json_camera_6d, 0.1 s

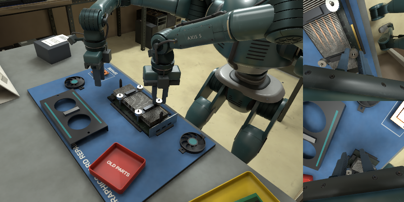R -181 -75 794, -4 78 63, 12 -62 78, 31. L 26 -5 764, -5 78 63, 99 -4 12, 22. Base. Camera 544, 5 -78 -63
{"right": {"position": [-0.181, -0.075, 0.794], "rotation": [-0.992, -0.106, 0.067, 0.119, -0.618, 0.777], "gripper": 0.031}, "left": {"position": [0.026, -0.005, 0.764], "rotation": [-0.119, -0.631, 0.767, 0.992, -0.036, 0.125], "gripper": 0.022}, "base": [0.000, 0.000, 0.000]}

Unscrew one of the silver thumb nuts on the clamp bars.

{"right": {"position": [-0.181, -0.075, 0.794], "rotation": [-0.992, -0.106, 0.067, 0.119, -0.618, 0.777], "gripper": 0.031}, "left": {"position": [0.026, -0.005, 0.763], "rotation": [-0.111, -0.631, 0.768, 0.993, -0.030, 0.118], "gripper": 0.037}, "base": [0.000, 0.000, 0.000]}
